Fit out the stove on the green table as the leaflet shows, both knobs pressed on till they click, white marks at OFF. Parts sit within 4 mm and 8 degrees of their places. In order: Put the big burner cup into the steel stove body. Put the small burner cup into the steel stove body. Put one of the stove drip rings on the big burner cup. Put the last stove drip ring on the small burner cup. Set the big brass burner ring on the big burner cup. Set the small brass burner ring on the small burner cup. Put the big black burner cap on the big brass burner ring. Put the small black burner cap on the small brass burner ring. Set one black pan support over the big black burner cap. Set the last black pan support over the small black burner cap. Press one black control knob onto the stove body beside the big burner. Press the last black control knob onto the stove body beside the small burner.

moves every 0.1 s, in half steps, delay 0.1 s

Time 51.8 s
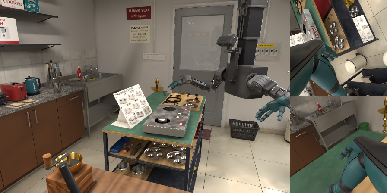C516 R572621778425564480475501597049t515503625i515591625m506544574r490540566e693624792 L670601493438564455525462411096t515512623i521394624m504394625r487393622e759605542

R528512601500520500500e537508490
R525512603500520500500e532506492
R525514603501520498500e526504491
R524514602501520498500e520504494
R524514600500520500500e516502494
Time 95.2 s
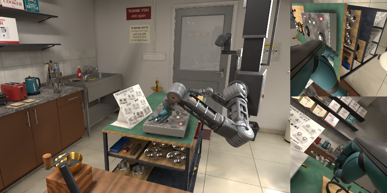C516 R594623693432569523434428522000t516542622i524556624m507555624r490543556e721650657 L518601490425564516451461422096t515512623i521394624m504394625r487393622e613605457

R447492412502486505500
R450494409502484505500
R456496405499484506500
R464498408499486506500t500516494
R472500414500486504500
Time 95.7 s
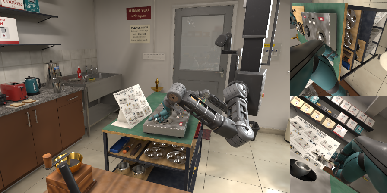C516 R581622669426566515436425513000t516542622i524556624m507555624r490543556e711653649 L518601490425564516451461422096t515512623i521394624m504394625r487393622e613605457

R478502430500488504500e492502494
R487502451501492503500e497500507
R493500471
R497498486499498502500
R500500496499498502500
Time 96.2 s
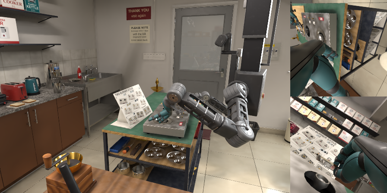C516 R578622657424564511436424509000t516542622i524556624m507555624r490543556e709654648 L518601490425564516451462422096t515512623i521394624m504394625r487393622e613605457

hold
hold
R489510504
R478520506i498489495m499488493
R473528506
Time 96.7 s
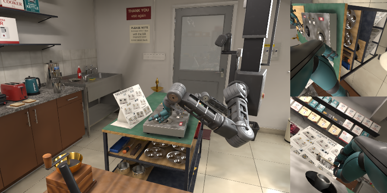C516 R577624657424564510436423509000t516542622i524556624m507555624r490543556e709654648 L518601490425564516451462422096t515512623i521394624m504394625r487393622e613605457

R476532505
R486532503
R493528501
R499528502
R500526500
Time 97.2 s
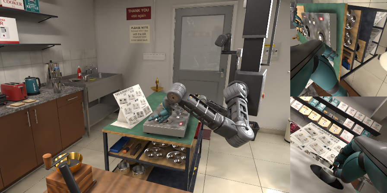C516 R572632658424564510437423509000t516542622i524556624m508555624r490543556e708654647 L518601490425564516451462422096t515512623i521394624m504394625r487393622e613605457

R500524500
R500522500
R500514500
hold
hold
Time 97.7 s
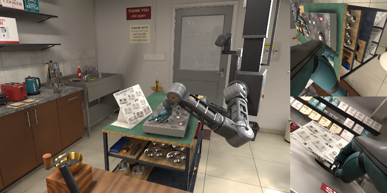C516 R572637658424564510437423508000t516542622i524556624m508555624r490543556e710654646 L518601490425564516451462422096t515512623i521394624m504394625r487393622e613605457

hold
R500498500t500508497i498495498m498494497
R500494500t500501500i500499500m500499500
R500490500501500498500t500498500i500502500m500502500
R500488500t500496500i501504500m501504500
R502490501t500492500i500508500m500508499r500499502
R506492501t499489501i500508501m499508500r500499505
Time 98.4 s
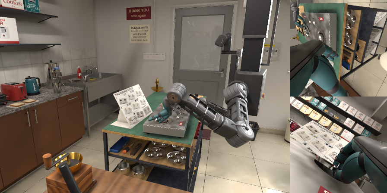C516 R572635658424564510436423508006t516538623i524559624m508559624r490543556e709654647 L518601490425564516451462422096t515512623i521394624m504394625r487393622e613605457

R518494499t499489502i499504501r500499505
R529496497t499491502m499502501r500499506
R535492495t500494501r500499505
R533480495r500499504
R530460496t500501500r500499503
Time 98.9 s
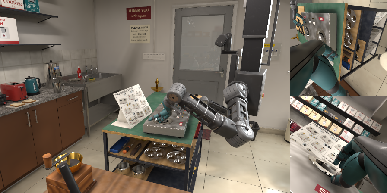C516 R578633657424564510436423508025t514525625i524565625m507566625r490541563e714654647 L518601490425564516451462422096t515512623i521394624m504394625r487393622e613605457

R528444497t500503500
R522446499t500504500i500501500
R516458498
R507478499
R503494499
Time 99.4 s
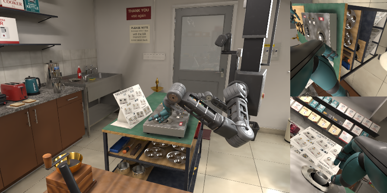C516 R585621656424564510436423508023t515528625i524565625m507565625r490540566e715653648 L518601490425564516451462422096t515512623i521394624m504394625r487393622e613605457

hold
hold
B501499501
B502493508
B504481522
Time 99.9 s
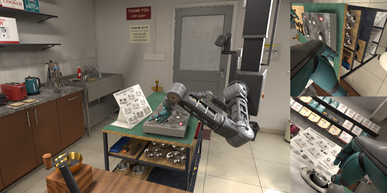C516 R584621656424564510436423508023t515528625i524566625m507565625r490540566e715653649 L518601490425564516451461422096t515512623i521394624m504394625r487393622e613605457

B507467537
B509455551
B510446561
B508440567
B505438570
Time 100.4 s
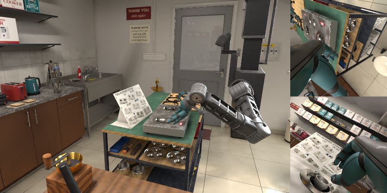C516 R580621659424564497436423497023t515528625i524566625m507565625r490540566e711653670 L542601484423564503465462415096t515512623i521394624m504394625r487393622e638605466

B502440568
B499446563
B497455553
B496466541
B496479527
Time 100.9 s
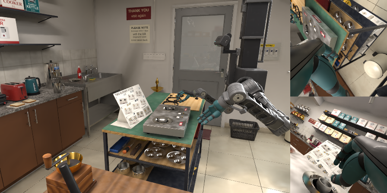C516 R578621661426564480438424483023t515528625i524566625m507565625r490540566e702653702 L582601482425564485485462409096t515512623i521394624m504394625r487393622e680605487

hold
hold
hold
hold
hold
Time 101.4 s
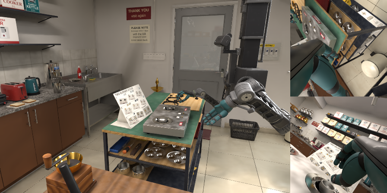C516 R578621659427564478439423481023t515528625i524566625m507565625r490540566e701653707 L587601480425564483488461409096t515512623i521394624m504394625r487393622e688605491

hold
hold
hold
hold
hold
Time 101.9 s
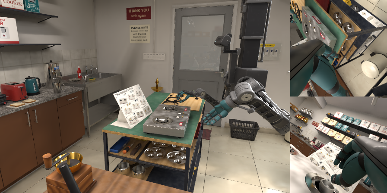C516 R578621660427564478439423481023t515528625i524566625m507565625r490540566e701653707 L587601481425564483488462409096t515512623i521394624m504394625r487393622e688605491

Rt500496501i500506502m499496498
Rt500484502i498519503m498485486
Rt500470501i497530501m499477467
Rt500466498i494532497m500482460
Rt500475496i494522495m501493468
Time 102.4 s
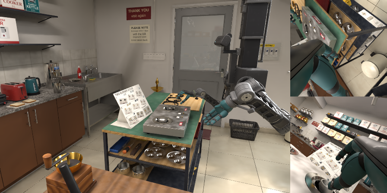C516 R579621660427564478439423481046t515507627i521590628m505545601r490540566e701653707 L587601481425564483488462408096t515512623i521394624m504394625r487393622e688605491

Ri495510497
Rm501500494
Rm500501496
hold
hold
R493498517496504498500t500505501i499496501
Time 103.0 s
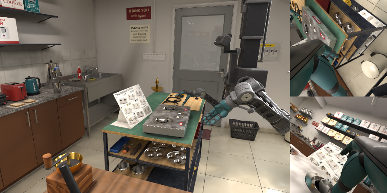C516 R579621660427564478439423481071t515488623i516605624m506543575r490540566e701653707 L587601481425564483488462408096t515512623i521394624m504394625r487393622e688605491

R485498535493508497500
R478498560490514493500i499496501
R474498580488518493500i500498501
R476498596484522491500
R479498604482524490500
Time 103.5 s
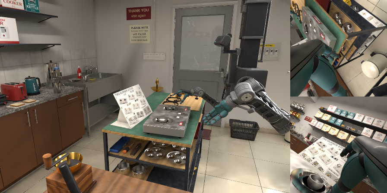C516 R574620671427566480434425492064t515493624i515601625m506543575r490540566e700653708 L587601481425564483488462408096t515512623i521394624m504394625r487393622e688605491

R488498608482524490500
R496500609482526492500
R505504609482526492500
R514506609482524492500
R521506607483522493500
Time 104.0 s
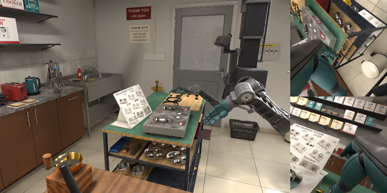C516 R572620700429568484430431520064t515493624i515600626m506543575r490540566e701653709 L587601481425564483488462408096t515512623i521394624m504394625r487393622e688605491

R528506606483522493500
R533508606483524493500
R535508605483524493500
R539508602483522495500
R539510602482522497500
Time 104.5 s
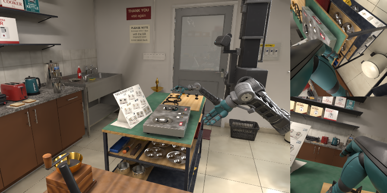C516 R581622731430570487433442546064t515493624i515600626m506543575r490540566e708651713 L587601481425564483488462408096t515512623i521394624m504394625r487393622e688605491

R541510601482524497500
R544510600482524497500
R547512599482524497500
R549512599480524496500
R549512598479524498500
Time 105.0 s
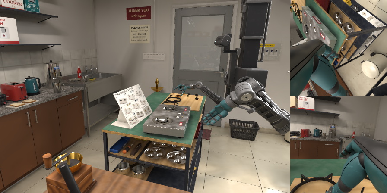C516 R592625755430570489442453567064t515493624i515600626m506543575r490540566e711650714 L587601481425564483488462408096t515512623i521394624m504394625r487393622e688605491

R550512596481526498500
R553516595481526498500
R553516595478526499500
R552516597478526499500
R549516598480526500500
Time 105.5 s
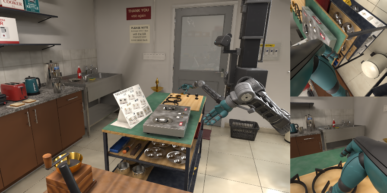C516 R607629783428569491461470587064t515493624i515600626m506543575r490540566e712649716 L587601481425564483488462408096t515512623i521394624m504394625r487393622e688605491

R547520599480526500500
R544522600480526502500
R540524600480526502500
R538524599480524502500
R532524592482522501500
